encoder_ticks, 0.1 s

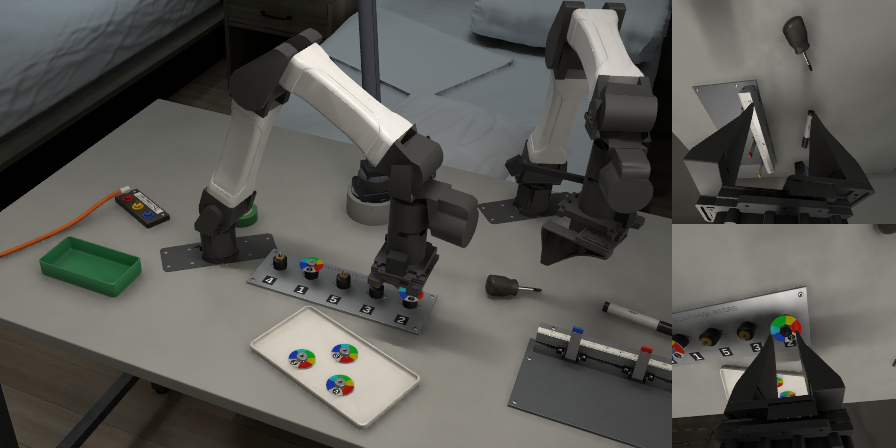R joints 44 19 99 63 90 82, 280 -32 50, 0 -1 -100, 62 78 0, 30. L joints 17 15 83 81 89 50, 351 172 139, 1 -1 -100, -54 84 -2, 75. Camera 1203 -438 861, -78 24 -57, 27 96 3
2544,2263,3171,2760,3076,2980,30,2244,2223,2993,2968,3066,2618,75

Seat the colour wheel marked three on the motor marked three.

2502,2236,3185,2774,3076,2981,30,2244,2223,2993,2968,3066,2618,75
